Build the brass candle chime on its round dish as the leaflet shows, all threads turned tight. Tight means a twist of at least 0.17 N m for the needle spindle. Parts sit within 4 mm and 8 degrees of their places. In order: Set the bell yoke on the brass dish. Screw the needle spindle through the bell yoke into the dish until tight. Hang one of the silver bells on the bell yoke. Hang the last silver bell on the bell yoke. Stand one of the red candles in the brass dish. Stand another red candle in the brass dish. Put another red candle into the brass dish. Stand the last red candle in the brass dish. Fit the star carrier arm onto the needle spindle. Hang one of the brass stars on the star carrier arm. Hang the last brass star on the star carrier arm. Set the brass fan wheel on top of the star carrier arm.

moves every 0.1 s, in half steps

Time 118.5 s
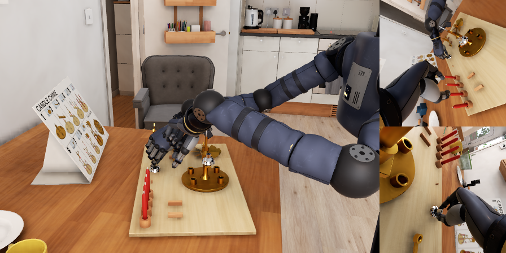C520 R472635532455588517454493412002t515533625i516558627m507543574r490540566l479539560e571595586 L492599465457590503507507400019t515477625i515429626m506457574r490460566l479461559e573570392

Rt501506498i501493497m500500499r500500499l500500499
Rt501511496i502489495m500500497r500500497l500500497
Ri502490496l501500497
Rt501511497i502489497m500500497r500500497
Rm500500497r500500497l501501498
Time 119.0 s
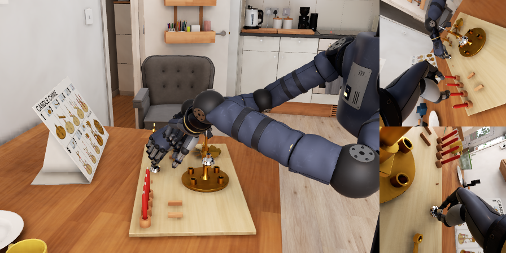C520 R472635532455588517454493412001t515534624i516557626m507543571r490540563l479539557e571595586 L492599465457590503507507400019t515477625i515429626m506457574r490460566l479461559e573570392

Rm500500497l500500498
Rm500500497r500500497l500500498
R500496500m500500497l500500498
R503478500500498500500m500500497r500501497l500501498
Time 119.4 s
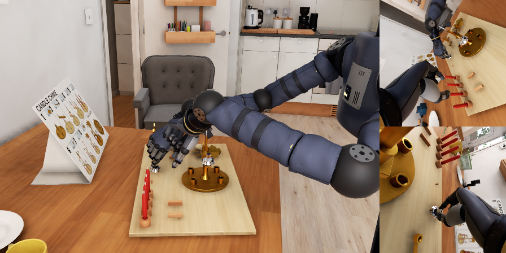C520 R472635532455588517454493411001t515534624i516557626m507543566r490540559l479540554e571595586 L492599465457590503507507400019t515477625i515429626m506457574r490460566l479461559e573570392

R506454501500496500500
R517428500500490500500t502511497m500501498l500501498
R533414498500486500500m500501498r499501498
R549408496500482500500
